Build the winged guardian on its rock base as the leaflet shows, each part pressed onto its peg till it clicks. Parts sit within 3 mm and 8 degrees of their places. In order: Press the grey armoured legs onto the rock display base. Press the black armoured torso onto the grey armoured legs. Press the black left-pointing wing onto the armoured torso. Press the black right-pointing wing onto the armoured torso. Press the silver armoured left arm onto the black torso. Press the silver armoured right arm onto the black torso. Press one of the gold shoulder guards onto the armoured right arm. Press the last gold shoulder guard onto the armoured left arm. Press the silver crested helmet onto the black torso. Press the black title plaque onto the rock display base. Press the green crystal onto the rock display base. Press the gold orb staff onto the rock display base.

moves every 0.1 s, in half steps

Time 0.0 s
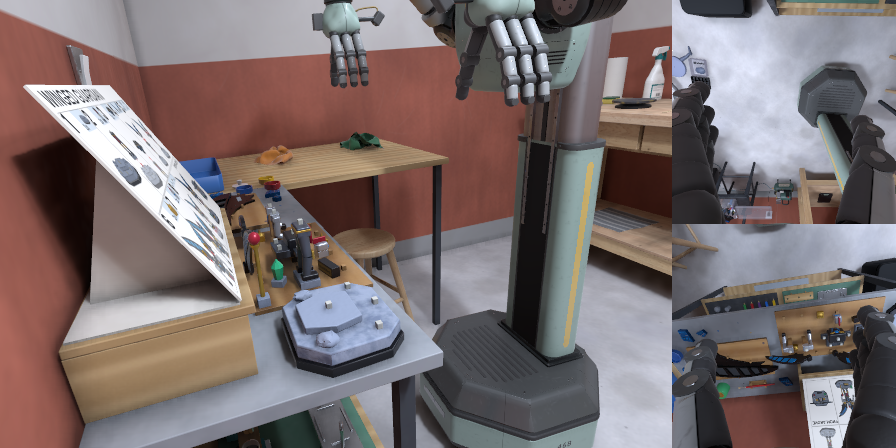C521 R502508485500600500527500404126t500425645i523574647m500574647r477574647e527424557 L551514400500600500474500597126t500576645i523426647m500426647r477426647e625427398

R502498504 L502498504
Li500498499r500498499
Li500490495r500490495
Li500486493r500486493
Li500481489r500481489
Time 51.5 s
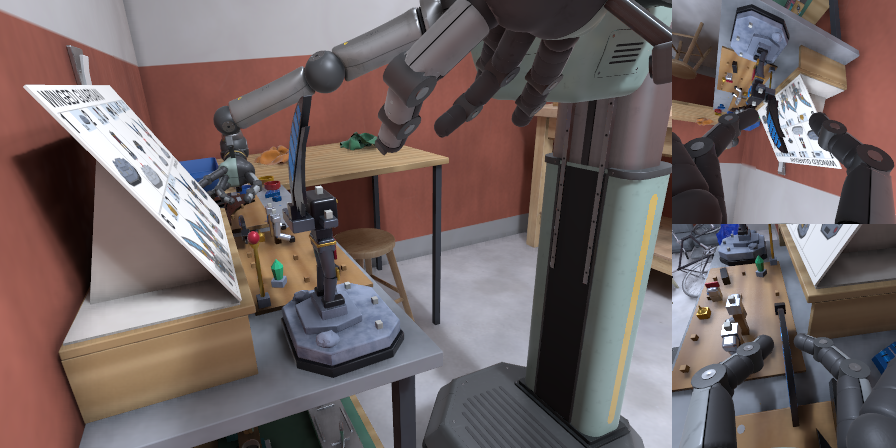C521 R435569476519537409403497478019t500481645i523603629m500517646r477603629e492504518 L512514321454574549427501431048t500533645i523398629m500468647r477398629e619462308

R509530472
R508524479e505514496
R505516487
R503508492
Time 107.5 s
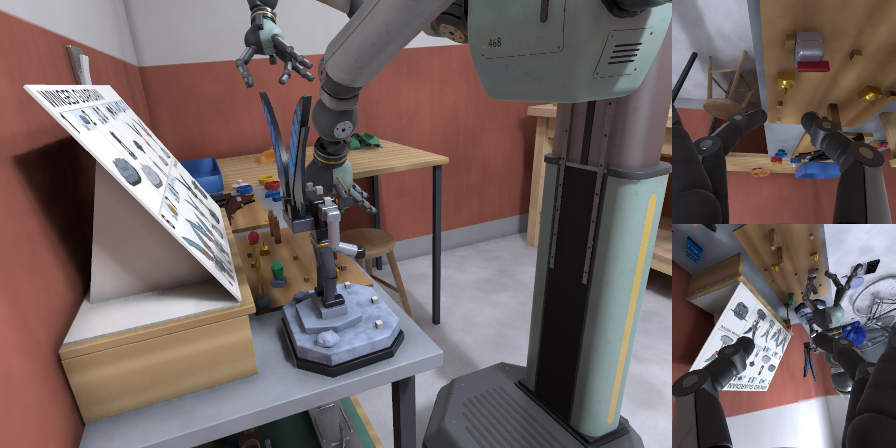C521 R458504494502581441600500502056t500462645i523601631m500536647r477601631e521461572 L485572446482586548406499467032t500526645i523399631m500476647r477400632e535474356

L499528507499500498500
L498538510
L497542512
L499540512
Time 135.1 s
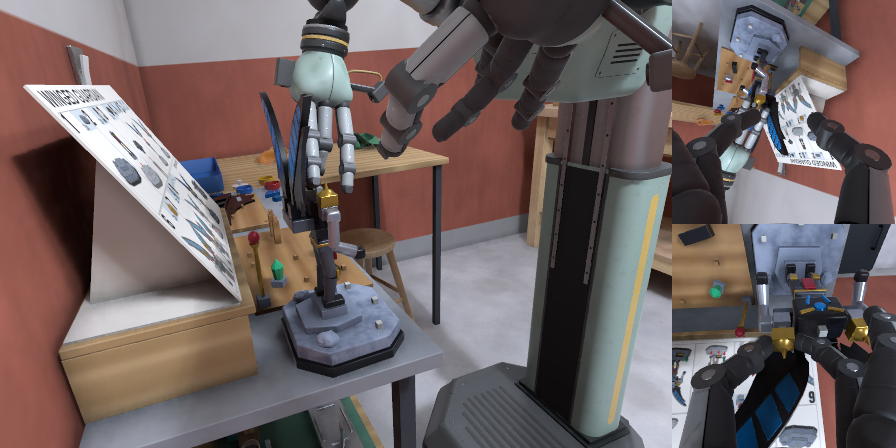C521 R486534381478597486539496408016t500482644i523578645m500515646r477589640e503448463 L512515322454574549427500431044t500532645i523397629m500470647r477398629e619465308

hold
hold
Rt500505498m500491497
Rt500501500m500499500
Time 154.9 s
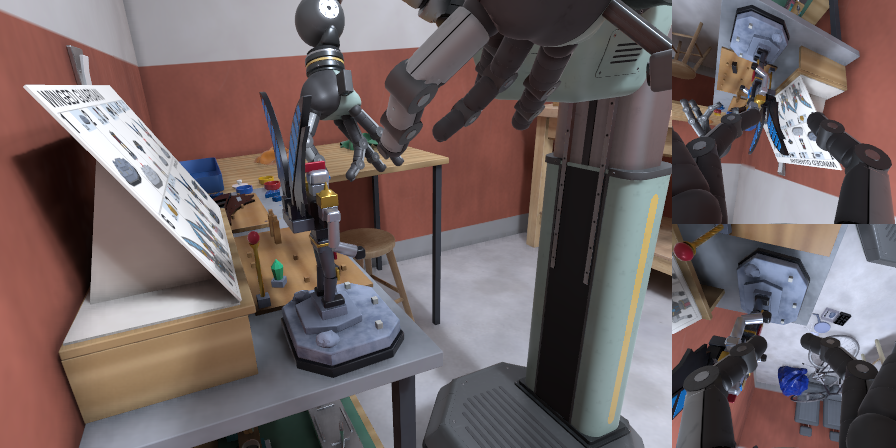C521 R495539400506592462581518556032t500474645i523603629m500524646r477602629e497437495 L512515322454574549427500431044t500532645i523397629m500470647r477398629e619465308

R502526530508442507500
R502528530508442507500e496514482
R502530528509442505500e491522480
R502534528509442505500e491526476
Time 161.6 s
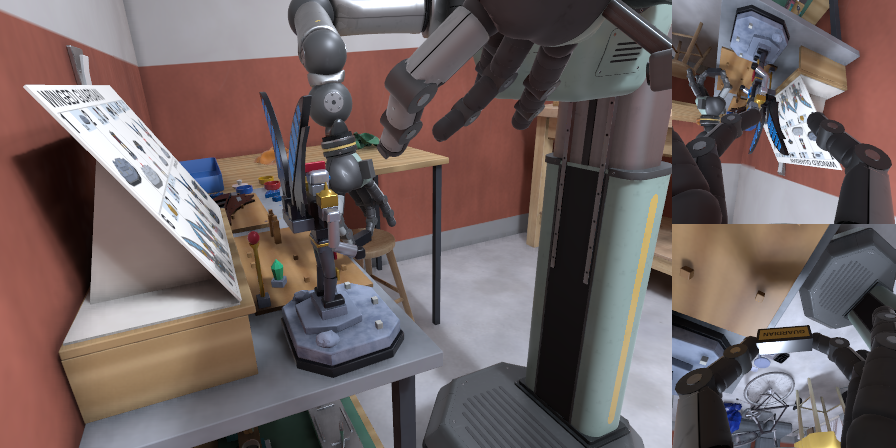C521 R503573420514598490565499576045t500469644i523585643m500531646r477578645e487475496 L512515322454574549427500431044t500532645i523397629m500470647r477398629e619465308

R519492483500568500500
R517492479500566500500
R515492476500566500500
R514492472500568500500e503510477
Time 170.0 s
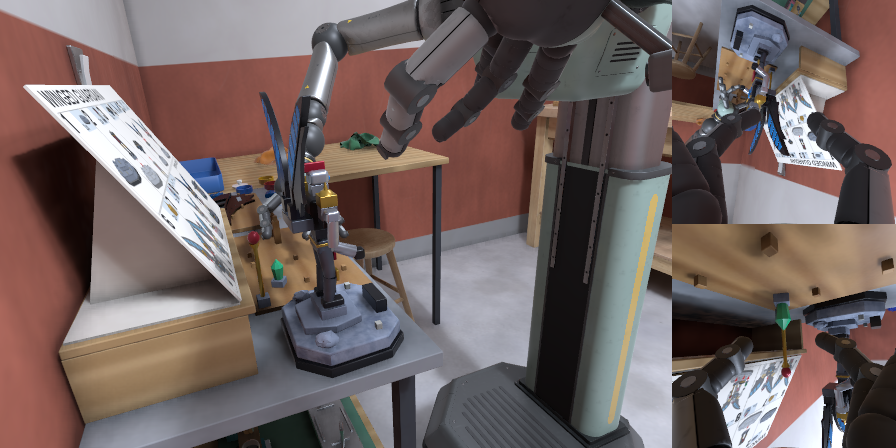C521 R469571425483558420598501480060t500460645i523603629m500538646r477602629e496486544 L512515322454574549427500431044t500532645i523397629m500470647r477398629e619465308

R499502494
hold
hold
hold
R502500499t500503500m500497500
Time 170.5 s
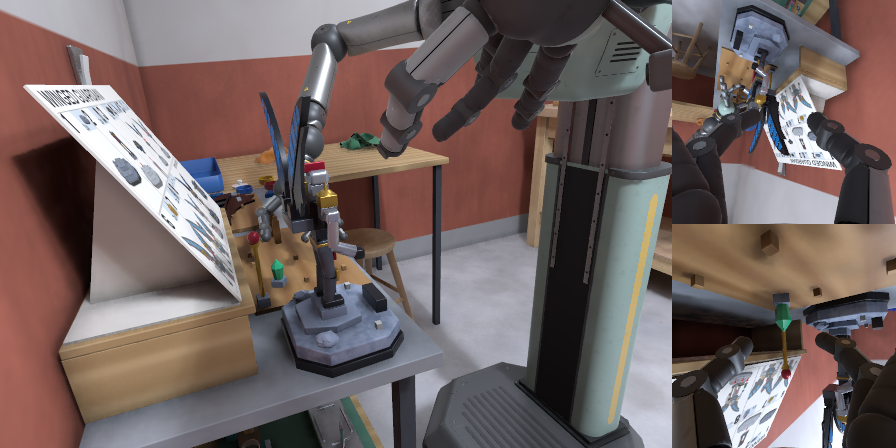C521 R469572423483558420598501480060t500460645i523603629m500538646r477602629e496487543 L512515322454574549427500431044t500532645i523397629m500470647r477398629e619465308

R501502497500498500500t500507500m500493500
R499504492t500510500m500490500
R497508488t500512500m500489500
R497512484t500509498i500498502m500486497r500498502
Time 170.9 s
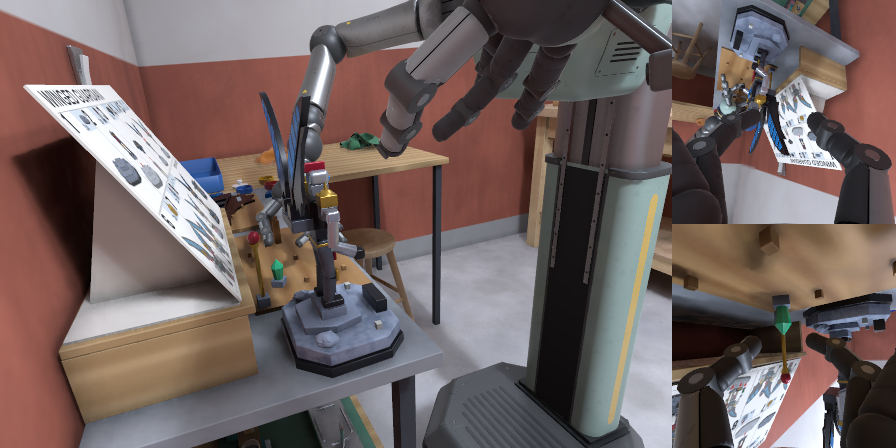C521 R468574421484558420598501481039t500470645i523603629m500527646r477602629e495488541 L512515322454574549427500431044t500532645i523397629m500470647r477398629e619465308

R495514480t500501500i500500501m500500501r500501500
R496516476t500501500m500501501
R495520474t500504499m500495499r500500499
R495520474t500517495i500498502m500474490r500497502
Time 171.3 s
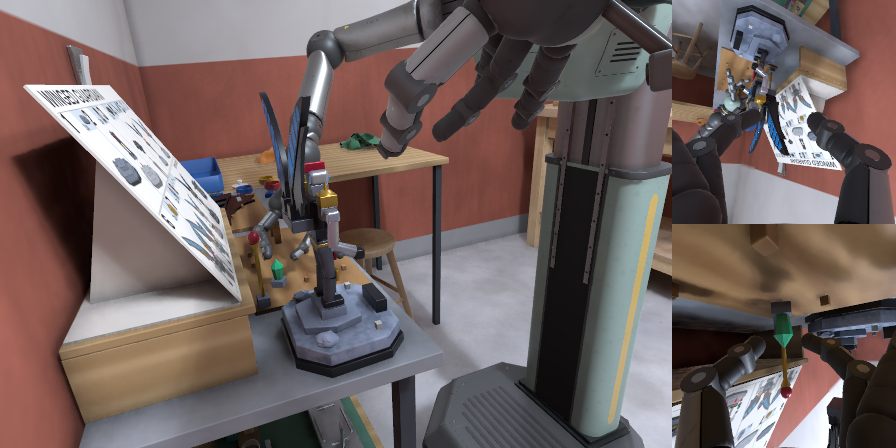C521 R467578415484558420598501481029t500474644i523601630m500521645r477601631e493491535 L512515322454574549427500431044t500532645i523397629m500470647r477398629e619465308

R496514477498498501500t500501501i500501499m500500501r500501499
R499510483t500497502m500508503r500502498
R499508487500500500500r500503498
R499506492t500497501i500502498r500504496
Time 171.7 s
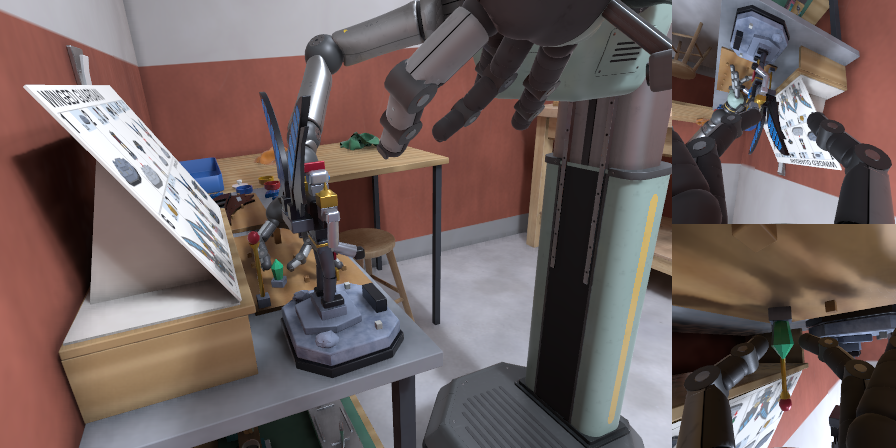C521 R466580411485557419598501482029t500476645i523601631m500522646r477599633e492494530 L512515322454574549427500431044t500532645i523397629m500470647r477398629e619465308

R499504498
R500502500
hold
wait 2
R502500499t500504500i500502498m500497500
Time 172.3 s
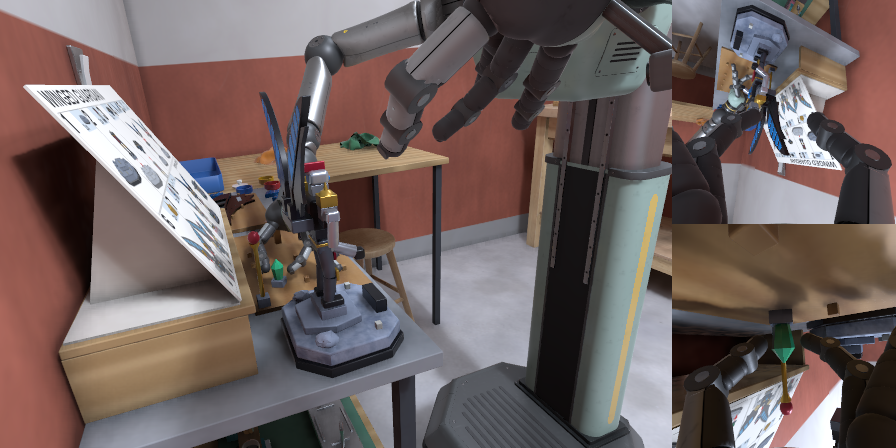C521 R466581410485557420598501482031t500475645i523601631m500524646r477602629e492494529 L512515322454574549427500431044t500532645i523397629m500470647r477398629e619465308

R500500496500502500500t500505500m500495500
Rt500505500
Rt500505500m500495500
Rt500505500m500495500
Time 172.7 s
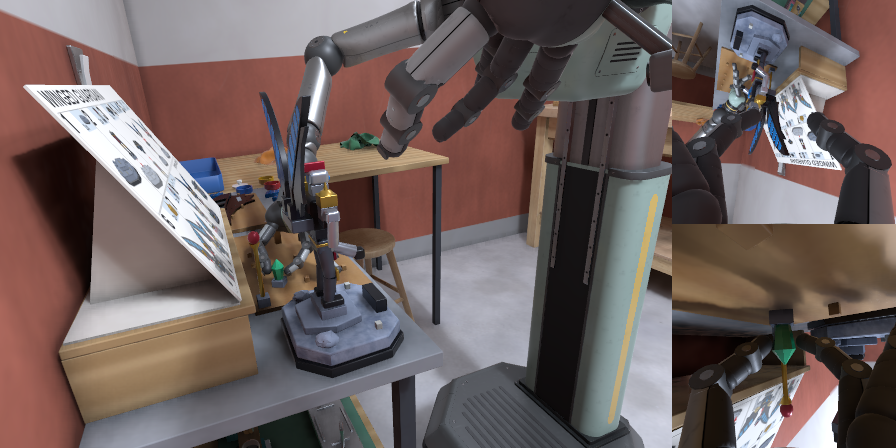C521 R466581410484558420598501481021t500480645i523600631m500519646r477602629e492495528 L512515322454574549427500431044t500532645i523397629m500470647r477398629e619465308

Rt500505500m500495500
Rt500506498i500502498m500490497r500499501
Rt500520491i500499500m500469484r500497503
Rt500532481i500497503m500454467r500494505
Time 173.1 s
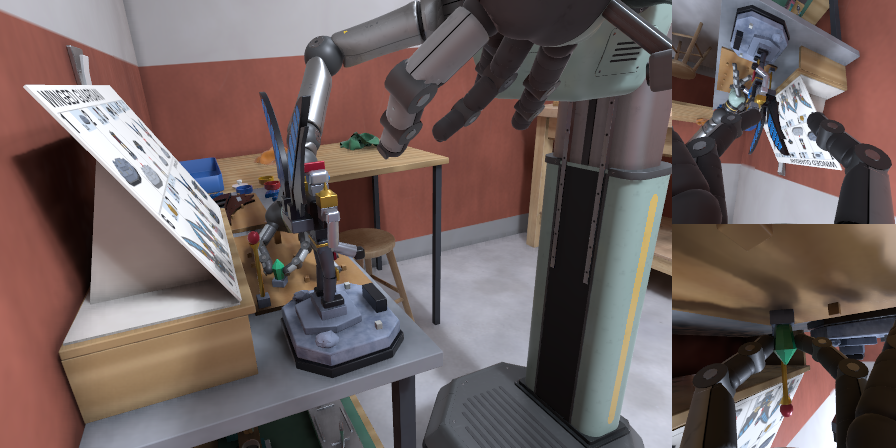C521 R466581410484558420598501481016t500483645i523599633m500516646r477602630e492495528 L512515322454574549427500431044t500532645i523397629m500470647r477398629e619465308

Rt500535477i500495504m500451461r500494505
Rt500535478i500495504r500494505
Rt500534479i500495504m500451461r500494505
R501494502t500533480i500495503m500450461r500493505e497492497
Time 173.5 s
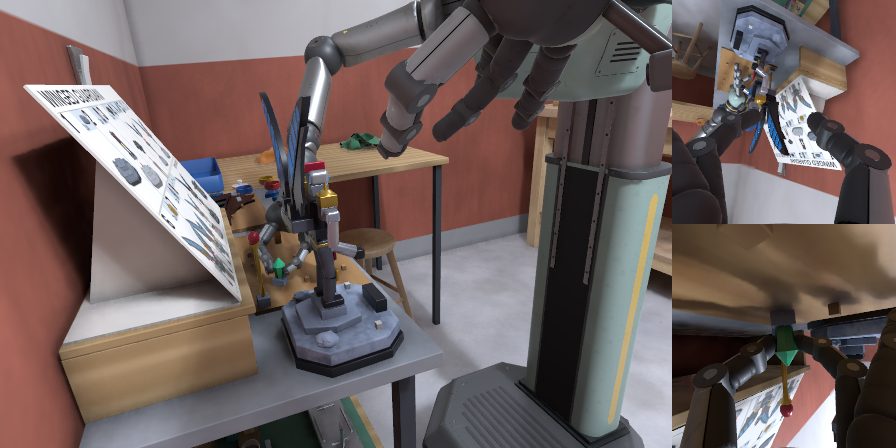C521 R466581410484558420598501481013t500485643i523593637m500516646r477595636e492495528 L512515322454574549427500431044t500532645i523397629m500470647r477398629e619465308

R501486502r500493504e496490495
R503472503i500497502r500493504e498482505
R506460504498502501500i500494503r500493504
R521456508499508498500r500493504
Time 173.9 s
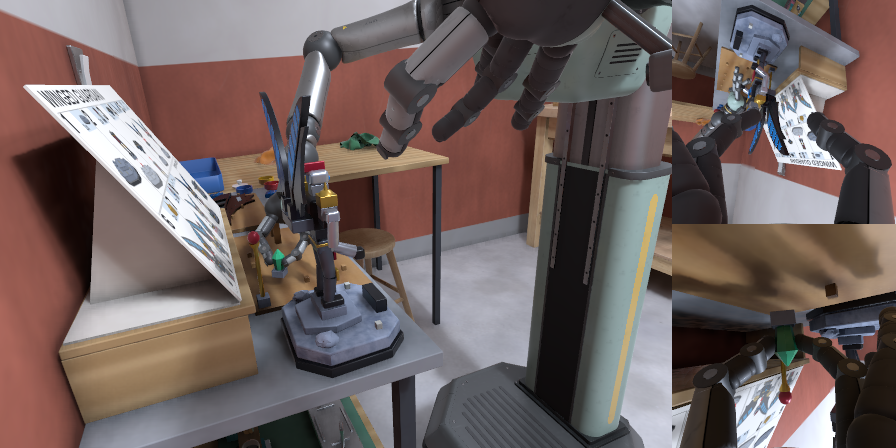C521 R466576410483557420598501480013t500485643i523587641m500516646r477586641e491491530 L512515322454574549427500431044t500532645i523397629m500470647r477398629e619465308

R536454512499514498500
R556454512500522500500i500496502r500495502
R569458511500528500500i500495502e506496519
R575462501499532498500e499502494
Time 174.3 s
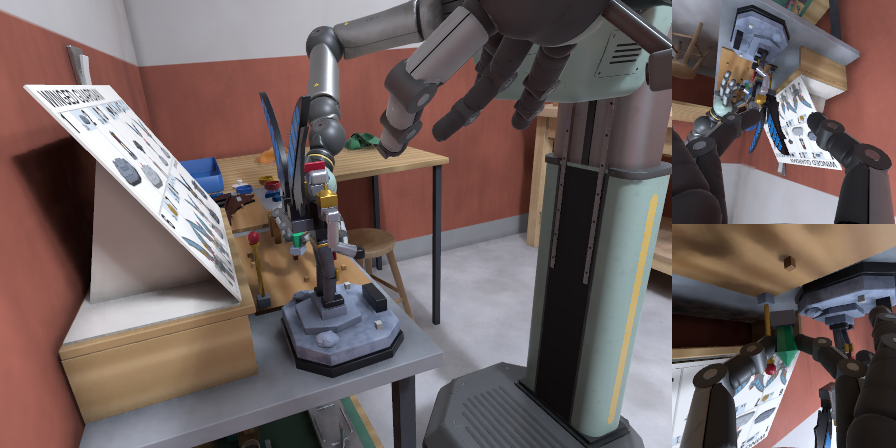C521 R477567412472557423594500465013t500485643i523581644m500516646r477579644e493489536 L512515322454574549427500431044t500532645i523397629m500470647r477398629e619465308

R577466487499536498500e490512469
R577472472500538500500e483526438
R569480462500538500500e481536410
R556486455500534500500e489552399
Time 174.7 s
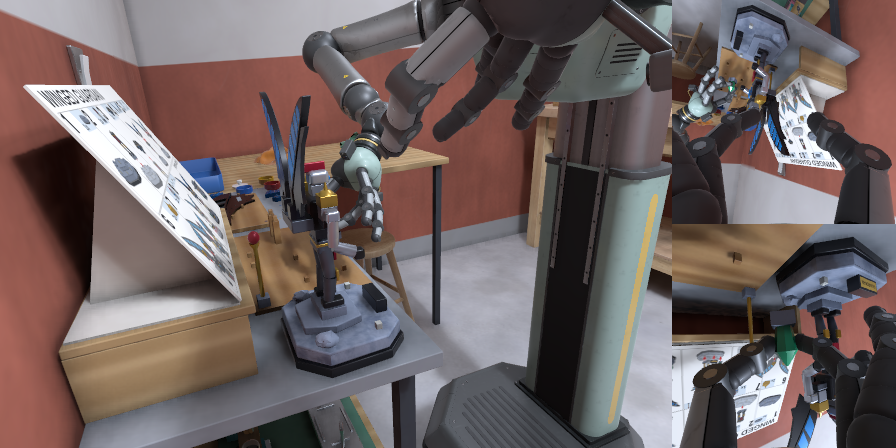C521 R493561407453557433581499441013t500485643i523578645m500516646r477579645e490493524 L512515322454574549427500431044t500532645i523397629m500470647r477398629e619465308

R545490449500530500500e506590407
R538492443498530501500
R535492436498530501500
R529498429500530500500
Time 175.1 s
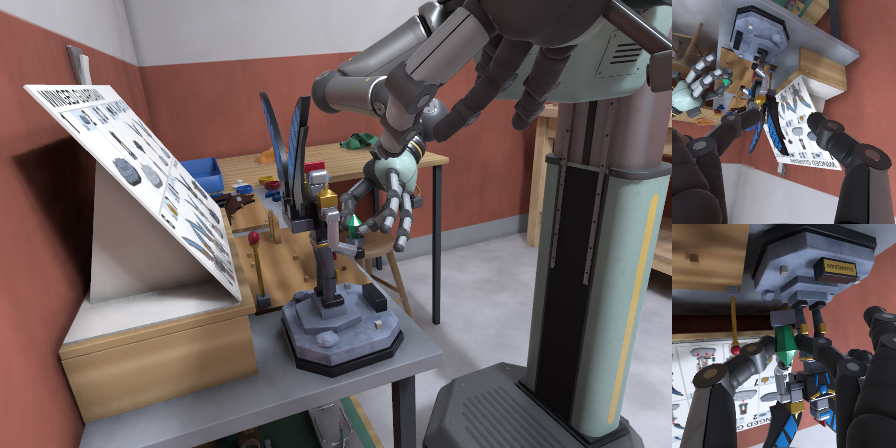C521 R501559395439557445566498425013t500485643i523578645m500516646r477579645e498520504 L512515322454574549427500431044t500532645i523397629m500470647r477398629e619465308

R527502420500530500500
R523506410501528502500
R516510409501526502500
R510514416498524501500
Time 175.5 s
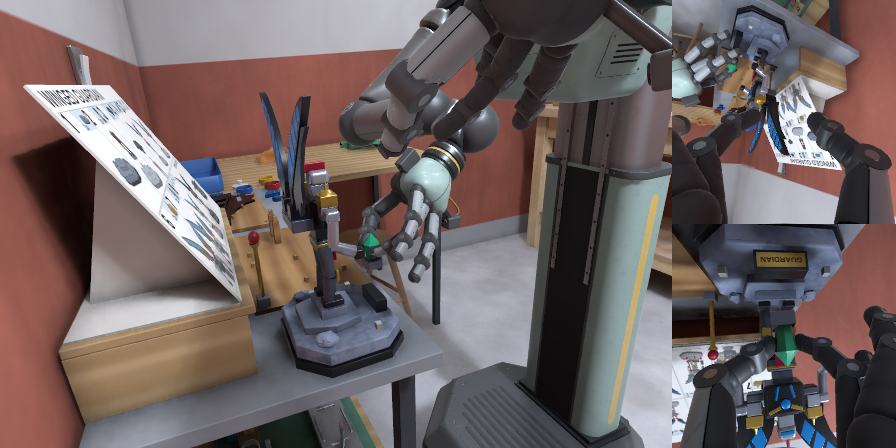C521 R505561376429558460548498412013t500485643i523578645m500516646r477579645e511532479 L512515322454574549428500431044t500532645i523397629m500470647r477398629e618465308

R506518431498518501500
R504522446498514501500
R501528462498510501500
R501528478
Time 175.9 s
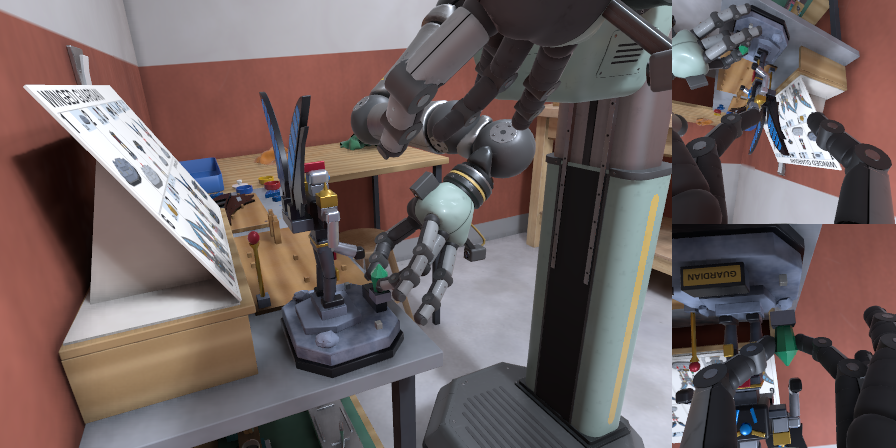C521 R506566363424557468537497407013t500485643i523578645m500516646r477579645e516529463 L512515322454574549427500431044t500532645i523397629m500470647r477398629e618465308

R500522491500502500500
R500514500
hold
R502500504
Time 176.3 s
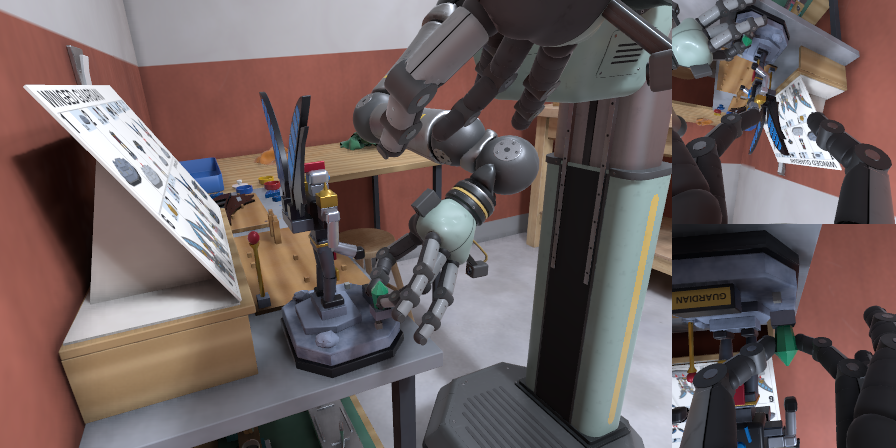C521 R506570362424557469536497407013t500485643i523578645m500516646r477579645e517528461 L512515322454574549427500431044t500532645i523397629m500470647r477398629e618465308

hold
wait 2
R500502504499498498500
R496506506t500532481i500499500m500450460r500499501
R494508507497498499500
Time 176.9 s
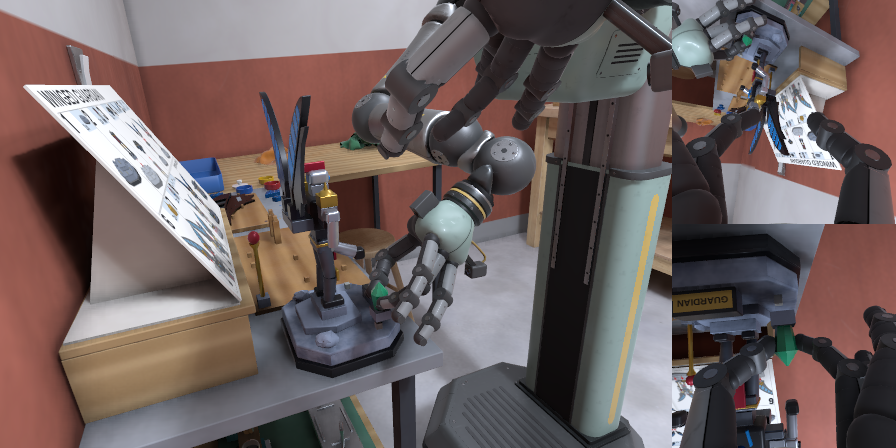C521 R506571362425558468537497407013t500485643i523578645m500516646r477579645e517528462 L512515322454574549427500431044t500532645i523397629m500470647r477398629e618465308

R496506506
R498504505
R502504504
R502506504
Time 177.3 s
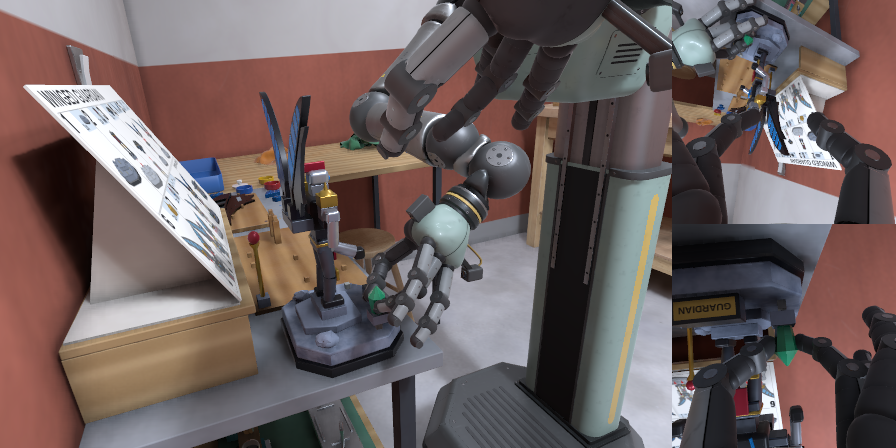C521 R505572363425558467537496407013t500485643i523577645m500516646r477578645e516527463 L512515322454574549427500431044t500532645i523397629m500470647r477398629e618465308

R501506502
R501508502
R501508502
R502504504
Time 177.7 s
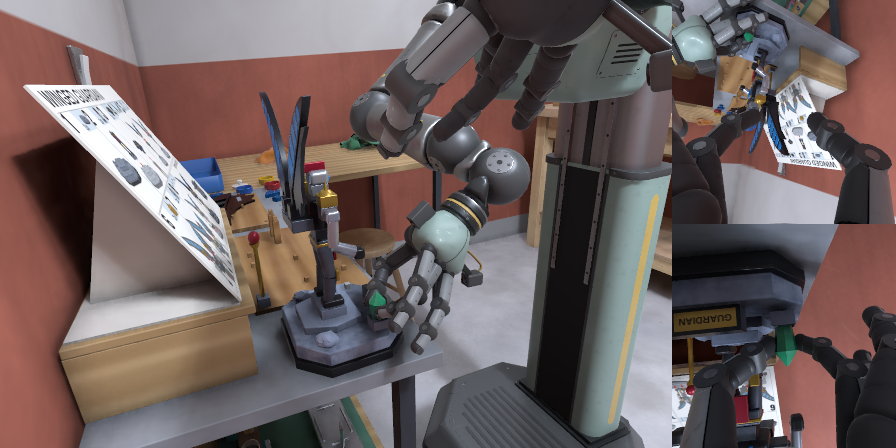C521 R505575362425558467537496407013t500485643i523577645m500516646r477578645e516527463 L512515322454574549427500431044t500532645i523397629m500470647r477398629e618465308

hold
hold
hold
R499508503
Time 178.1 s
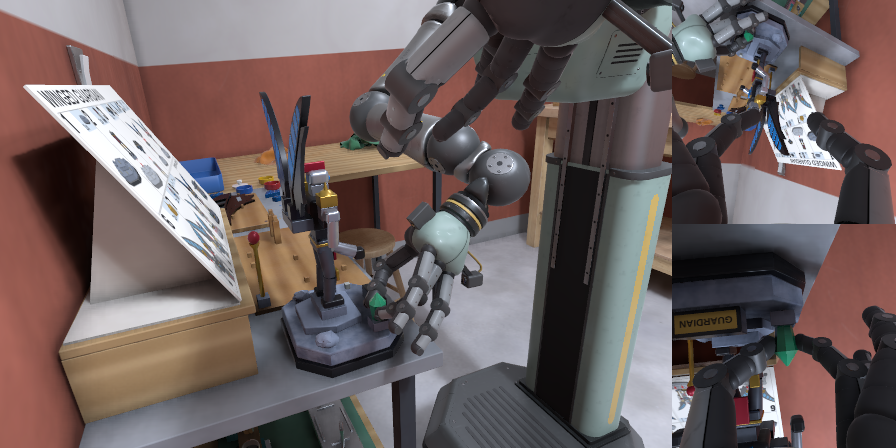C521 R505575363425558467537496407013t500485643i523577645m500516646r477578645e516527463 L512515322454574549427500431044t500532645i523397629m500470647r477398629e618465308

R499518503
R499526503
R496534502t500533479m500451462
R496536502
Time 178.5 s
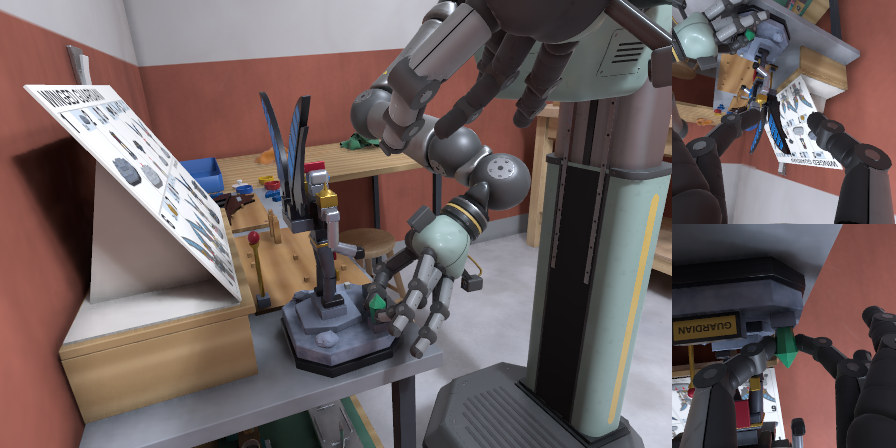C521 R505576362424557467537495407012t500486643i523577645m500516645r477578645e515526462 L513514322454574549427500431044t500532645i523397629m500470647r477398629e618465308

hold
R499524503
R503502503
R503494503
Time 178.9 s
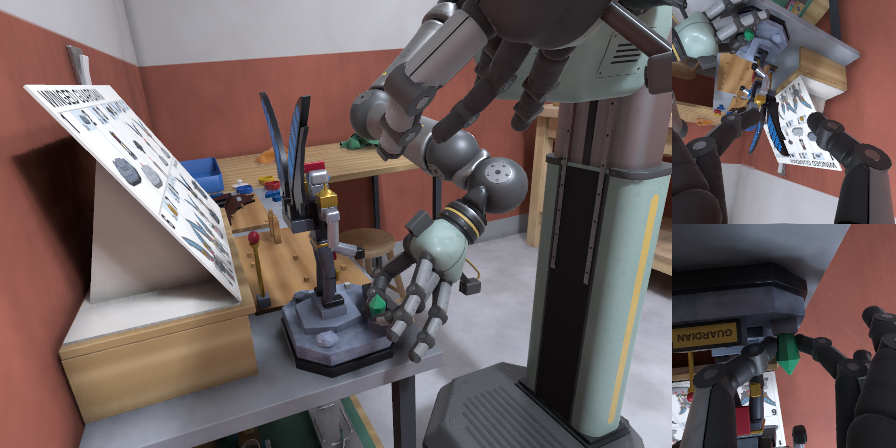C521 R505577362425557467537495407010t500487642i523577645m500515645r477578645e515527462 L512515322454574549427501431044t500532645i523397629m500470647r477398629e618465308

R506490504
R506490504
hold
hold
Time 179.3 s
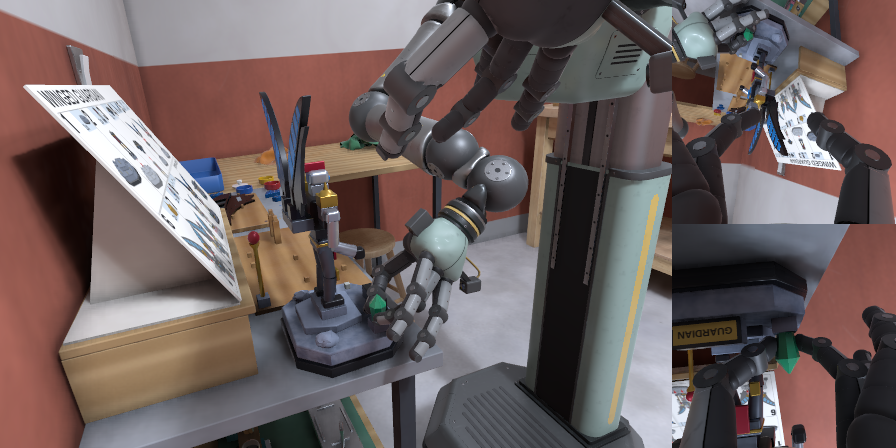C521 R505577362425558467537496407011t500487642i523577645m500515646r477578645e515527463 L512515322454574549427501431044t500532645i523397629m500470647r477398629e619465308

hold
hold
R503494501t500525487m500460475
Rt500509496m500484494
Rt500499500m500500501
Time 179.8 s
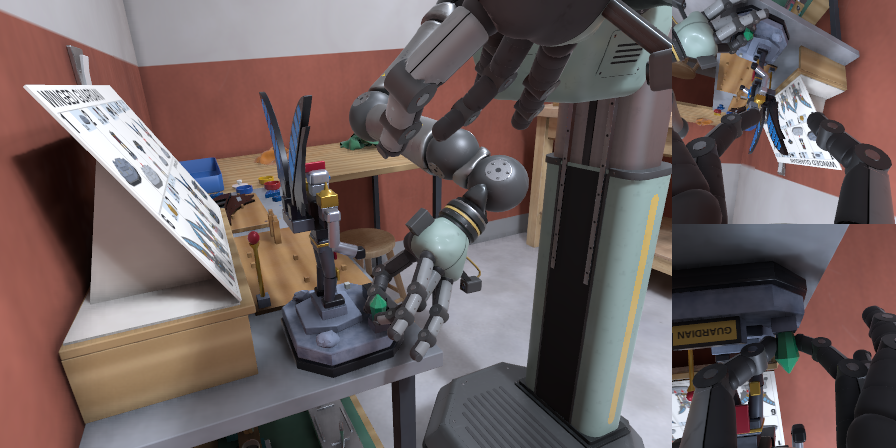C521 R505577363425558467537496407012t500486642i523577645m500515646r477578645e516527463 L512515322454574549427500431044t500532645i523397629m500470647r477398629e619465308

Rm500500499
Rt500500499m500500499
Rm500500499
R502500504t500498500i500503499m500503500r500503499
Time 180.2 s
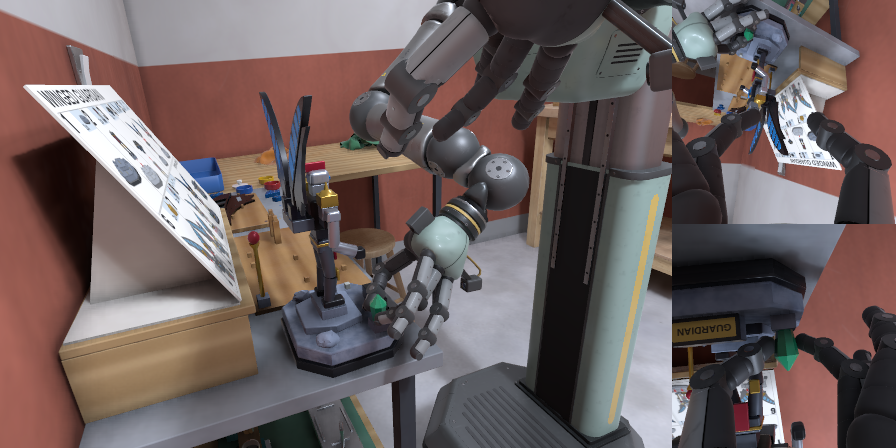C521 R505576362425558467537496407017t500483643i523577645m500518646r477578645e516527463 L512515322454574549427500431044t500532645i523397629m500470647r477398629e619465308

R503500503t500497500m500504500
R507496506t500497500r500502499
R512492508m500501500
R520484511t500498501i500511494m500501500r500510494
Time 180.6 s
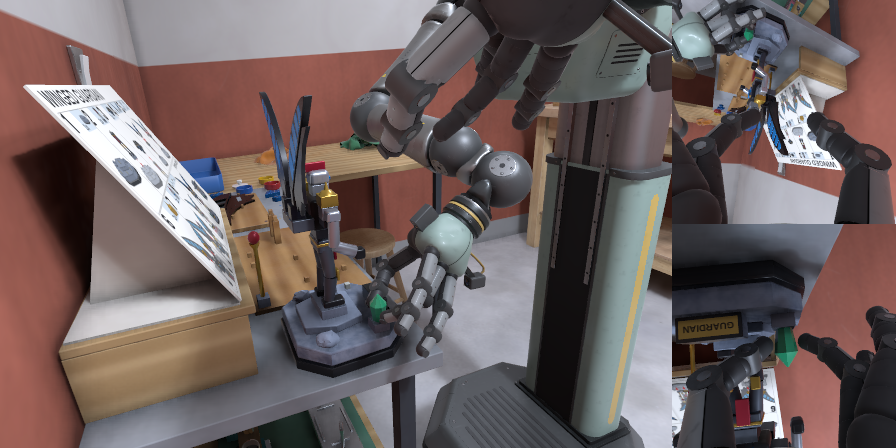C521 R507575363425558467537496407023t500480643i523580644m500521646r477581644e516528463 L512515322454574549427500431044t500532645i523397629m500470647r477398629e619465308

R527478516500498500500t500497501i500516490r500513492
R528472529500496500500t500497502i500516490m500501500r500513491
R519470542500494500500t500497501i500512491r500513491
R502470558501488497500i500508494r500510493
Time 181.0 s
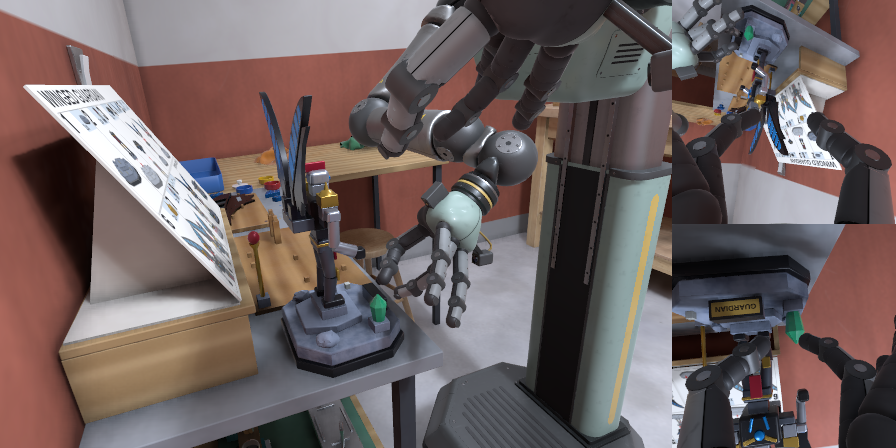C521 R512569370427558464541495409027t500477644i523598632m500522646r477598633e515531468 L512515322454574549427500431044t500532645i523397629m500470647r477398629e618465308

R486474570501482497500i500505496r500507495
R467478581501480497500i500503498
R455482584501476497500
R446488584501476497500r500502498
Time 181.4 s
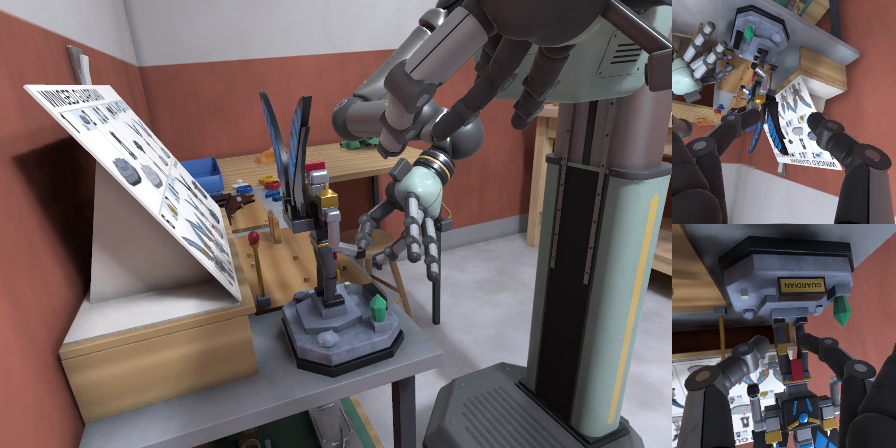C521 R503565387435560453556495417028t500477644i523603629m500522646r477601631e506531490 L512515322454574549427500431044t500532645i523397629m500470647r477398629e618465308

R440490580500476496500e448436612
R434496578502474495500
R430498573503474497500
R428502568500476496500
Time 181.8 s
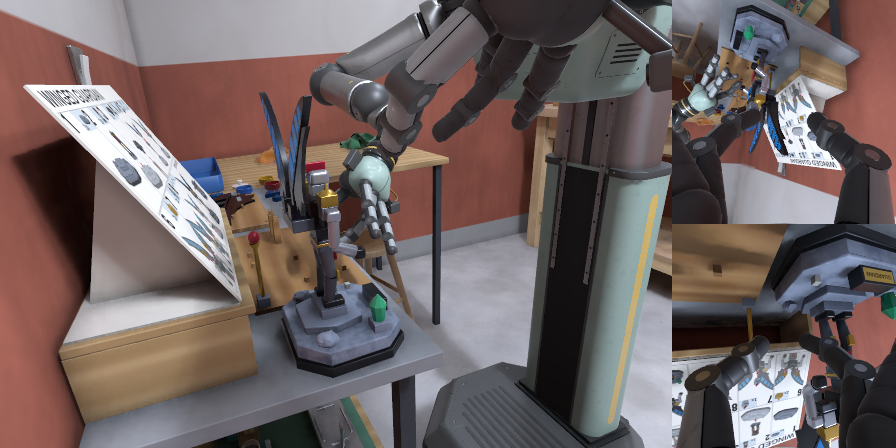C521 R489565402447562443570495429028t500477644i523602629m500522646r477601631e494511515 L512515322454574549427500431044t500532645i523397629m500470647r477398629e619465308

R428504559500478496500
R431506542501480497500
R436508524501482497500
R451512503499488498500
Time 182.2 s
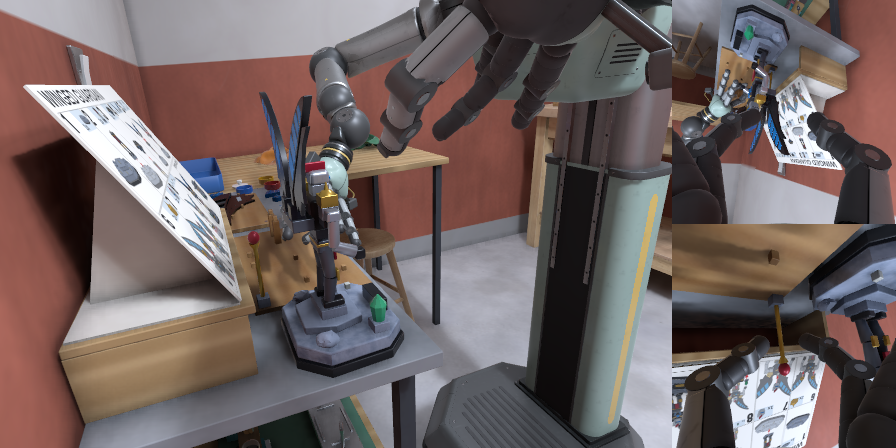C521 R476566409456564437579494439028t500477644i523602629m500522646r477601631e494501531 L512515322454574549427500431044t500532645i523397629m500470647r477398629e619465308

R463512491500494500500
R481508487
R489504490
hold
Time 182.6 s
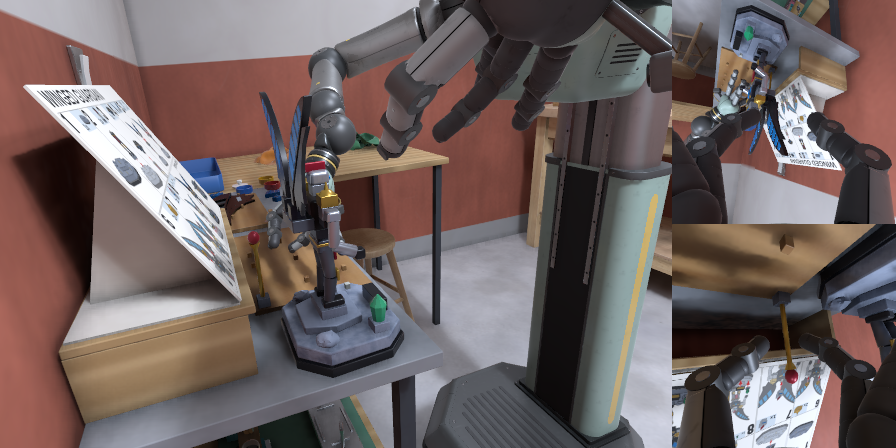C521 R470568406458564436580494441028t500477644i523602629m500522646r477601631e493502529 L512515322454574549427500431044t500532645i523397629m500470647r477398629e619465308

hold
R501498502
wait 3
R499500498t500502500m500497500r500502498
R498504495m500495499r500501499
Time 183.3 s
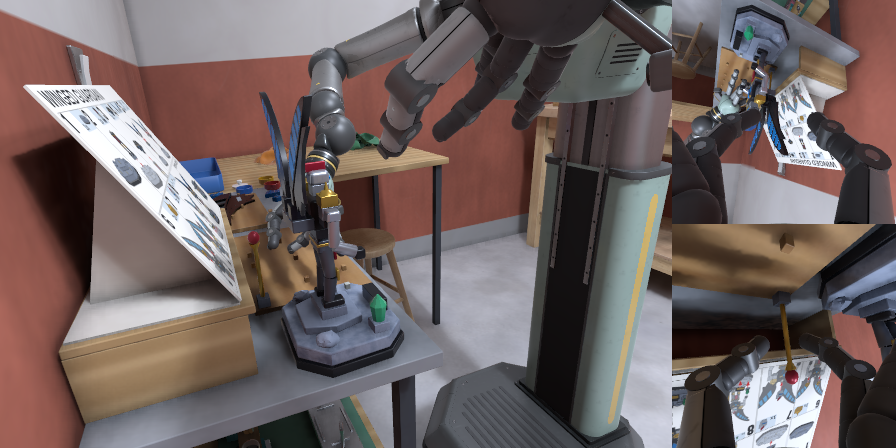C521 R470569406458564436580494441027t500477644i523602629m500522646r477601631e493502528 L512515322454574549427500431044t500532645i523397629m500470647r477398629e619465308

R492508486t500513496i500498502m500480492r500499501
R485512481t500501501i500500499m500499501r500502498
R479514472500498500500t500505499i500499500m500494499r500502498
R478516466t500496502i500502498m500509504r500503497e493506459
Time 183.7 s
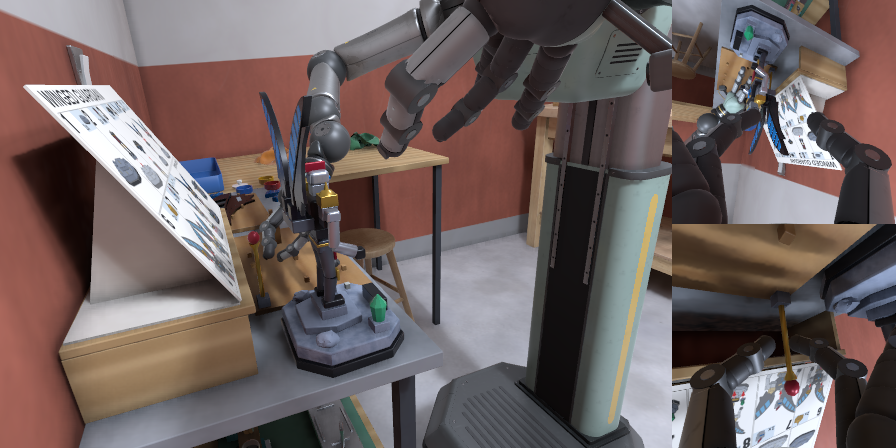C521 R467571401458564435581494441013t500482644i523600632m500513645r477600632e492504523 L512515322454574549427500431044t500532645i523397629m500470647r477398629e619465308

R479514468i500502498e493504459
R482512475r500504496e496506467
R489506485i500504496e499506478
R494502492i500504496m500501500r500503497e500504485
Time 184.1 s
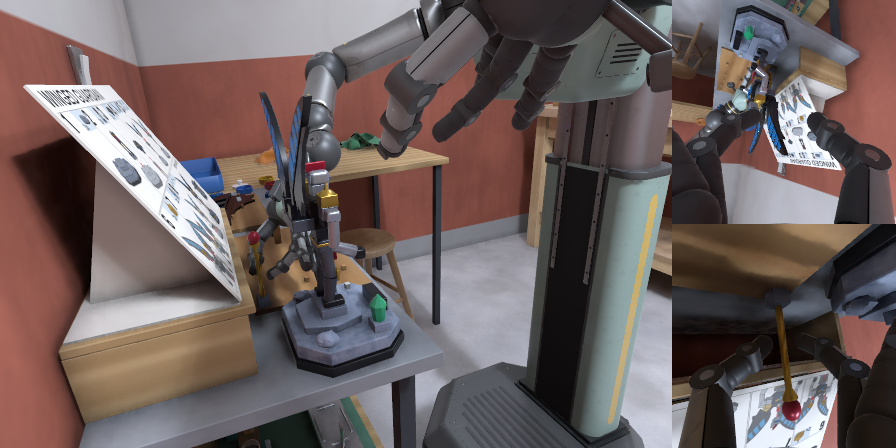C521 R463574395458564435581494442021t500480645i523599633m500519647r477600631e492505516 L512515322454574549427500431044t500532645i523397629m500470647r477398629e619465308

R497500497e499502492
Re499502494
Rr500503498
hold
